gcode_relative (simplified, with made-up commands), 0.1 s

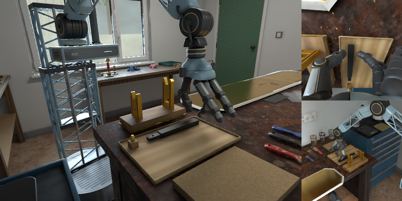R 850 57 966, 3 0 -100, 98 -20 3, 31, tips 0 -28 176, 30 125 157, 0 27 178, -30 125 157. Camera 1173 -465 1203, -69 66 -32, 70 71 -4

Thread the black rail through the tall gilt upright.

G91 G1 X-0.4 Y-0.5 Z-8.1 A0.0 B0.0 C0.0 S32.2
